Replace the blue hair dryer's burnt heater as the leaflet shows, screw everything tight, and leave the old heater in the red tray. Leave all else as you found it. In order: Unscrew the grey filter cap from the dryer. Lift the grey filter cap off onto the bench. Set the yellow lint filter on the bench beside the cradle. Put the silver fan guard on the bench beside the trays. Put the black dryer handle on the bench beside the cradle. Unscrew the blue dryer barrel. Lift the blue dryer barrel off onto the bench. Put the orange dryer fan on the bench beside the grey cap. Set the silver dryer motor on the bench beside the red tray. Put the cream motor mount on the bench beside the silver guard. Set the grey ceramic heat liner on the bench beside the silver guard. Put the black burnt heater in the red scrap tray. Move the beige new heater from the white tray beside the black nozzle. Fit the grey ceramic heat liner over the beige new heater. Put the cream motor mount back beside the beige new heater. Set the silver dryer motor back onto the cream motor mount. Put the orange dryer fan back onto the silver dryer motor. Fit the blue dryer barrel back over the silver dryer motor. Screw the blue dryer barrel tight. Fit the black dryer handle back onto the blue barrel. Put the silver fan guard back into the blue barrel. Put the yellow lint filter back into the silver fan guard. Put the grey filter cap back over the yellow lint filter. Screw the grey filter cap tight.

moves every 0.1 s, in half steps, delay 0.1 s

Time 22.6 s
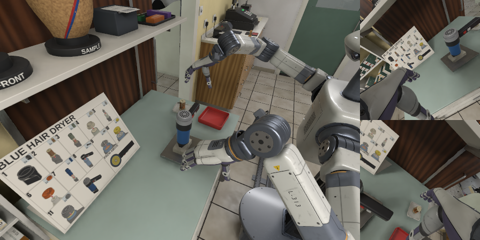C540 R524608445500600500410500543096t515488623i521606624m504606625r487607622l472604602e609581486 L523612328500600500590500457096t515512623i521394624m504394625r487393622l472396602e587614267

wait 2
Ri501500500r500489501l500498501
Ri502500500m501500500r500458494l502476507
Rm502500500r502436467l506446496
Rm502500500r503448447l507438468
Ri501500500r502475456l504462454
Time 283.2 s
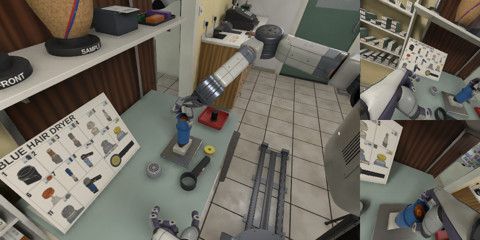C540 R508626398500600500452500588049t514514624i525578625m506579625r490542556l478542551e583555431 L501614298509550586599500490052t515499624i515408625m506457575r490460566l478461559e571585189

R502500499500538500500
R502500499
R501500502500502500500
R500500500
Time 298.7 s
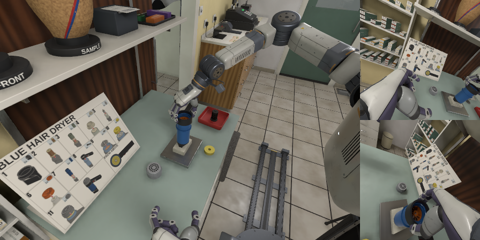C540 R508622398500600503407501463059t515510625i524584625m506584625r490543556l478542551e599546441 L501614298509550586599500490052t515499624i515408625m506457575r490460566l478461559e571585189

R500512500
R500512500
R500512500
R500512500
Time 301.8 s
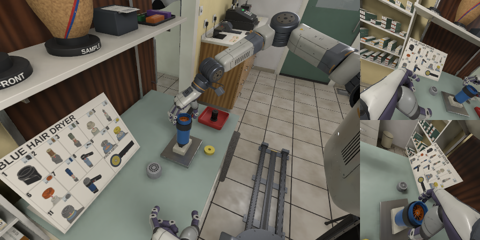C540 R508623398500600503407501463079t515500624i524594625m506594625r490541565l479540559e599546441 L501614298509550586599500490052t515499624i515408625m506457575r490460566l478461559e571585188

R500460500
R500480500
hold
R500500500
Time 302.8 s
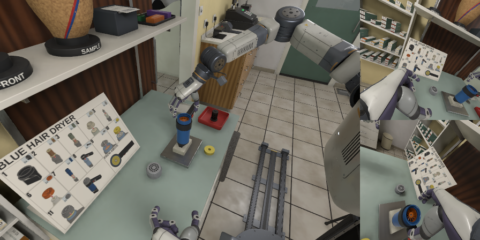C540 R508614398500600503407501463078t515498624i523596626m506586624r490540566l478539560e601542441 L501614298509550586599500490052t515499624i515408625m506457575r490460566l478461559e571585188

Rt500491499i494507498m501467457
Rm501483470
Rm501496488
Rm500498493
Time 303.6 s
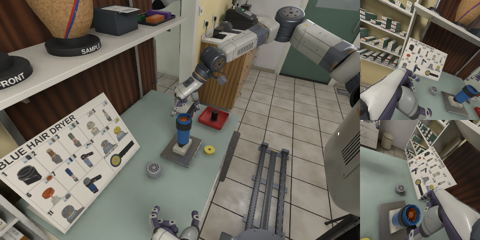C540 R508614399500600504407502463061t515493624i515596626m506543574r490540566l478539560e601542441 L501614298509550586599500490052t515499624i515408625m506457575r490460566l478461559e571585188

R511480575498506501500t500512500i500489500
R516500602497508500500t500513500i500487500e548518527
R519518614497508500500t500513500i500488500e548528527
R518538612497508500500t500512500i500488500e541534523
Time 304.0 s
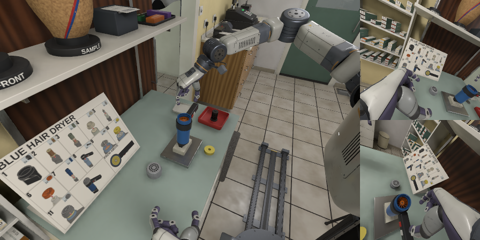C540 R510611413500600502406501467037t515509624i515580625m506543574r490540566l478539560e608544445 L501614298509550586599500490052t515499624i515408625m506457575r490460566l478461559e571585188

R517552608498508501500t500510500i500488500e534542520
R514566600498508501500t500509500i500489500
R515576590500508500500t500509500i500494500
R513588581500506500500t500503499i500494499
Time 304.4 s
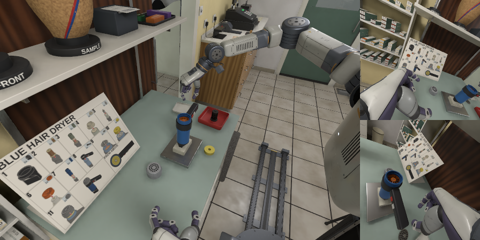C540 R514621433500600501404500472018t515522624i515567626m506543574r490540566l478539560e615552449 L501614298509550586599500490052t515499624i515408625m506457575r490460566l478461559e571585188

R510596569500504500500t501519495i503478493m500500498r500501498l501501498
R509608557498504501500t500504499i500495499m500501500r500501500l501500500e490560500
R506612543t502518495i503485494m500500498r500500498l500501498e484558494
R505608528500502500500t499494503i498513504m500500501r500500501l500500501
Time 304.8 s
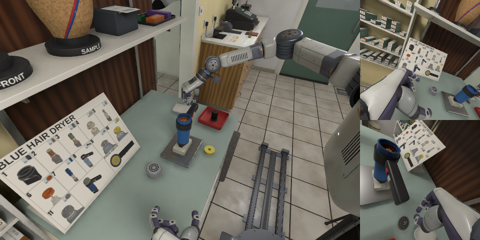C540 R516641446500600500403500475000t516534622i517555623m506544573r490541565l479539559e615563450 L501614298509550586599500490052t515499624i515408625m506457575r490460566l478461559e571585188

R503598515i498511503
R500576507t499490503
R500552503
R500528500
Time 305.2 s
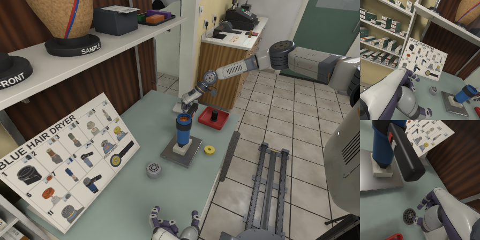C540 R516658450500600500403500475010t515529624i515564625m506543574r490541566l479539560e612574448 L501614298509550586599500490052t515499624i515408625m506457575r490460566l478461559e571585189

R500512500
hold
R500500500500502500500
hold
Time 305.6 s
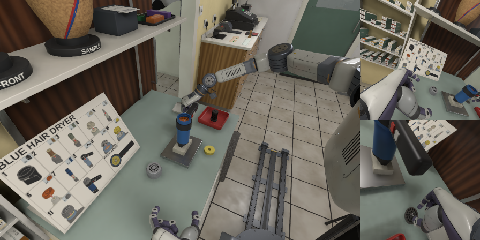C540 R516661449500600500403500475011t515528624i515565625m506543574r490541566l479539560e611577448 L501614298509550586599500490052t515499624i515408625m506457575r490460566l478461559e571585189

hold
hold
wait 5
R500518500
R498534501
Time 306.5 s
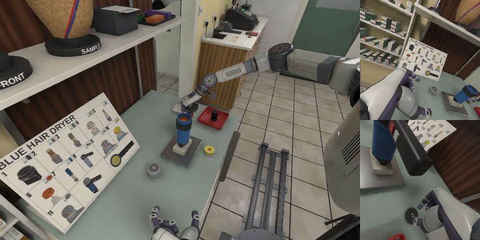C540 R516661449500600500403500476011t515528624i515565625m506543574r490541566l479539560e611576448 L501614298509550586599500490052t515499624i515408625m506457575r490460566l478461559e571585189

R500542500
R500534500
hold
R500506500
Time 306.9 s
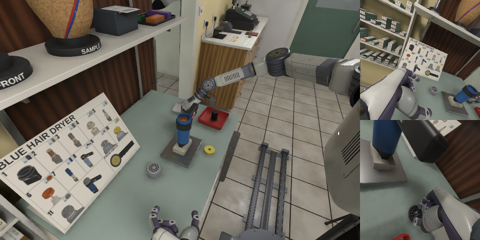C540 R516668449500600500403500476011t515528624i515565625m506543574r490541566l479539560e610581446 L501614298509550586599500490052t515499624i515408625m506457575r490460566l478461559e571585189

hold
Rt500505500i501495500
hold
Rt500505500i501495500
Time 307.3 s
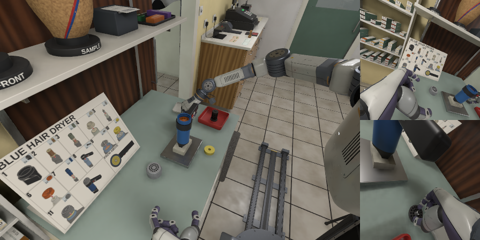C540 R516668449500600500403500476008t515530624i516563626m506543574r490541566l479539560e610581446 L501614298509550586599500490052t515499624i515408625m506457575r490460566l478461559e571585189

Rt500505500i500495500
Rt500504500i500495500
Rt500502500i500494500
Rt500503499i500496499
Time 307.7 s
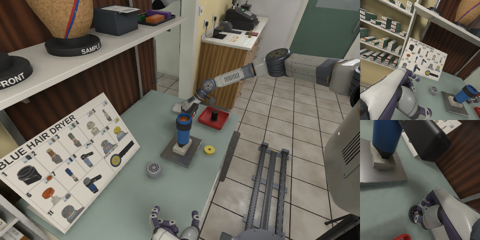C540 R516668449500600500403500476002t515534625i516558626m506543574r490541566l479539560e610581446 L501614298509550586599500490052t515499624i515408625m506457575r490460566l478461559e571585189

Rt501509497i502491496m500500498r500500498l500500498
Rt501515495i502487494m500500497r500500497
Rt501515495i502486495m500500497l501500497
Rt501515495i502486495m500500497r500500497
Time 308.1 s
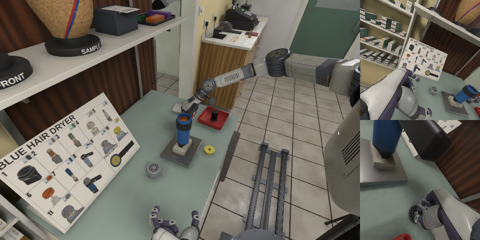C540 R516668449500600500403500476000t515535624i516557625m506544572r490541564l478539558e610581446 L501614298509550586599500490052t515499624i515408625m506457575r490460566l478461559e571585189

Rt501512496i502488496m500500497r500500497l501501497
Rt501508498i501493498m500500497
Rt501507498i501494498m500500497r500500497l500500498
Rm500500497l500500498
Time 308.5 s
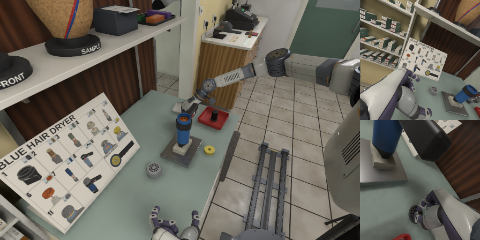C540 R516668449500600500403500476000t515535624i516557626m506544569r490541561l479540555e610581446 L501614298509550586599500490052t515499624i515408625m506457575r490460566l478461559e571585189

R500498500m500500497r500501498
R500482500l500501499
R500462500e504468509
R499432498
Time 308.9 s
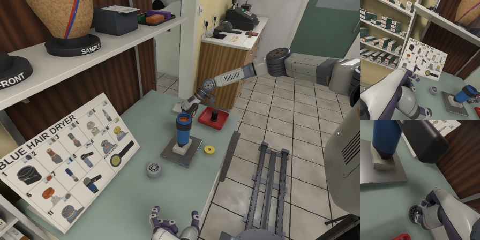C540 R516666449500600500403500476001t515535624i516557626m506544565r490541559l478540553e610581446 L501614298509550586599500490052t515499624i515408625m506457575r490460566l478461559e571585189

R498408494
R498392487
R497388482e521430512
R497388475e516434508
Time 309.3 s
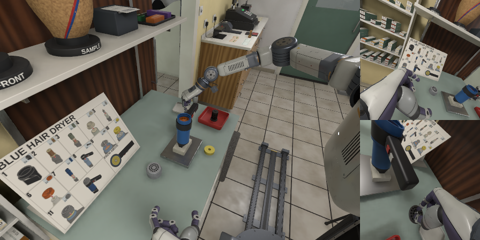C540 R516649448500600500403500476001t515535624i516557626m506544565r490541558l478541553e613570449 L501614298509550586599500490052t515499624i515408625m506457575r490460566l478461559e571585189

R495388469e515432504
R494392460t501507498r500501499
R493396456
R490398448
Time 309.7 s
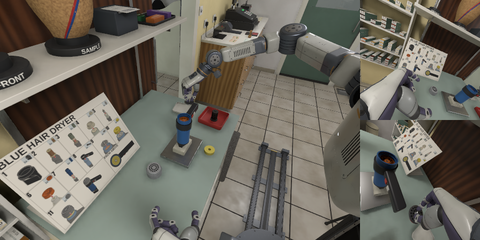C540 R515628442500600500403500476001t515535624i516557626m506544565r490542558l478541553e616558450 L501614298509550586599500490052t515499624i515408625m506457575r490460566l478461559e571585188

R490402441e497446492
R488408430e492444489
R487416423e488448486
R486428414e480452482
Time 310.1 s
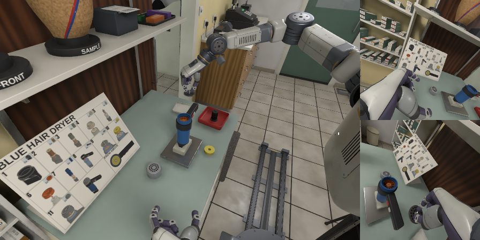C540 R513609430500600500403500476001t515535624i516557626m506544565r490542558l478541553e616547449 L501614298509550586599500490052t515499624i515408625m506457575r490460566l478461559e571585188

R485438406e475452478
R483460397e465458475
R482486395e459468473
R485524406e455484475
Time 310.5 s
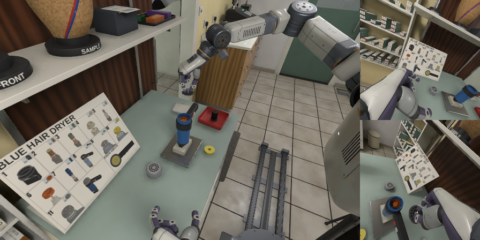C540 R510598411500600500403500476001t515535624i516557626m506544565r490542558l478541553e612538445 L501614298509550586599500490052t515499624i515408625m506457575r490460566l478461559e571585188

R487556426e456500480
R493574451e464514487
R495574476e474522494
R500556493e484520499
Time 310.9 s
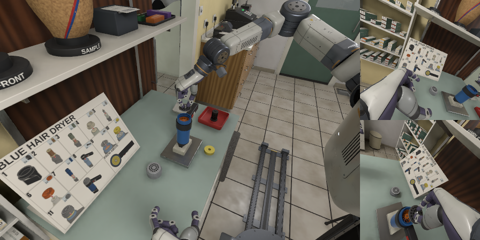C540 R508609398500600500403500476001t515535624i516557626m506544565r490542558l478541553e603537441 L501614298509550586599500490052t515499624i515408625m506457575r490460566l478461559e571585188

R502538499e494514502
R500518500e497504500
Re500502500
hold
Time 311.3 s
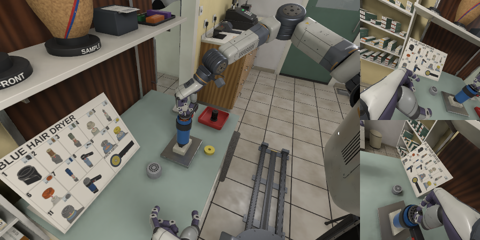C540 R508616398500600500403500476001t515535624i516557626m506544565r490542558l478541553e601540441 L501614298509550586599500490052t515499624i515408625m506457575r490460566l478461559e571585189

hold
hold
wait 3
R500502500501500502500
R501504502502500503500
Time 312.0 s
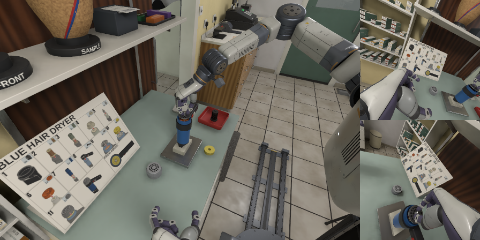C540 R508615398500600500403500476001t515535624i516557626m506544565r490542558l478541553e601540441 L501614298509550586599500490052t515499624i515408625m506457575r490460566l478461559e571585188

R501506502
R500508500
R500512500
R500514500
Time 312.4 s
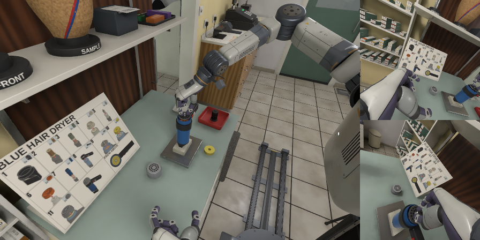C540 R508617398499600501403499476001t515535624i516557626m506544565r490542558l478541553e601540441 L501614298509550586599500490052t515499624i515408625m506457575r490460566l478461559e571585188

R500512500
R500512500
R500510500
R500508500
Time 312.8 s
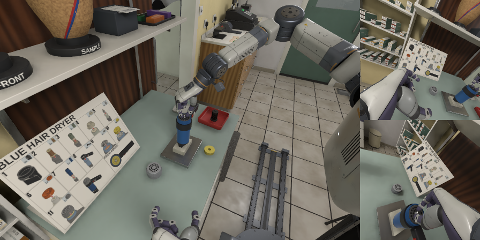C540 R508619398499600501403499476001t515535624i516557626m506544565r490542558l478541553e600542441 L501614298509550586599500490052t515499624i515408625m506457575r490460566l478461559e571585188

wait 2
Rt500503499i500497499
Rt501500500i500500501
Rt500498500i500502500
Rt500496500i500504500
Rt500494500i499507499m500500502r500500502l500500502
Rt500494500i499508499m500500505r500500503l500499504
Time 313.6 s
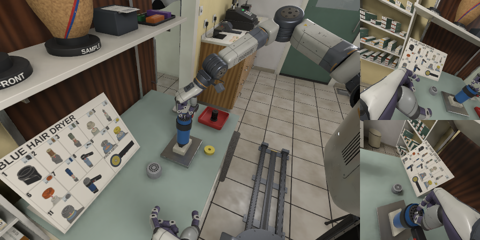C540 R508620398499600501403499476003t515533624i516558626m506544565r490542558l478541553e600542441 L501614298509550586599500490052t515499624i515408625m506457575r490460566l478461559e571585188

Rt500494500i499507499r500500504
Rm500501504r500500503l501499504
R500492500i500500501m500500502
R500474500i500498501m500500502r500500502l500500502
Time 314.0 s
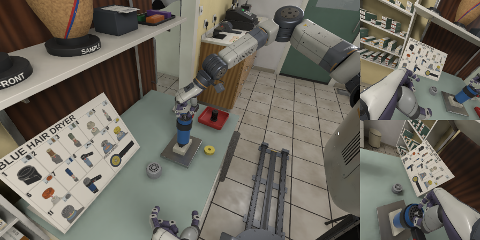C540 R508620398499600501403499476012t515528624i515566624m506544570r490542562l478540557e600542441 L501614298509550586599500490052t515499624i515408625m506457575r490460566l478461559e571585188

R507458500498494501500t500484500i500513501m500500502r500500502l500500501
R522452499500486500500t500481500i500519500m500500502
R545462498500472500500t500484500m500500502r500499501
R564474497500460500500t500493500r500499501e553506526
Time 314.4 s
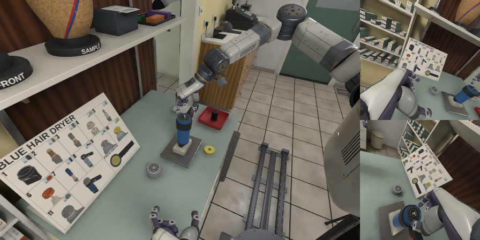C540 R510614398499600501404499472030t515515624i515577626m506544573r490542564l478539559e603540442 L501614298509550586599500490052t515499624i515408625m506457575r490460566l478461559e571585188

R578496496499452498500
R580516495499450498500r500499501
R577542495500452497500
R568562496502456499500
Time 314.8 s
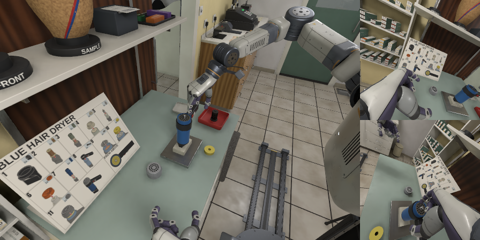C540 R523612397499600500416499446041t515508624i515585626m506544574r490541565l478539559e614544448 L501614298509550586599500490052t515499624i515408625m506457575r490460566l478461559e571585188

R557578497500462500500
R548592498499468498500e515552511
R538600498499476498500e501548504
R529606499499482498500e490548500
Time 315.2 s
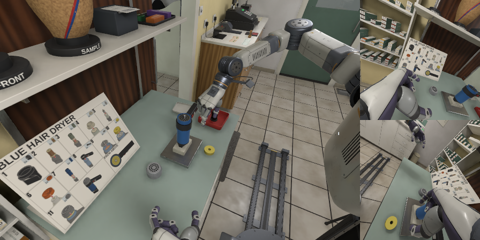C540 R535625396499600500433499426041t515508624i515585626m506544574r490540566l479539559e620554451 L501614298509550586599500490052t515499624i515408625m506457575r490460566l478461559e571585188

R520610498500486500500
R513610498500490500500
R509602499
R506588501500498500500
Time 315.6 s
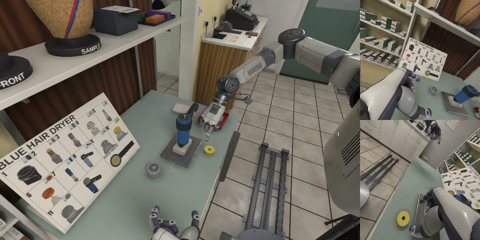C540 R539646396500600500441500420041t515508624i515585626m506544574r490540566l479539559e618564451 L501614298509550586599500490052t515499624i515408625m506457575r490460566l478461559e571585188

R501568502e485530493
R500546500
R500526500
R500510500
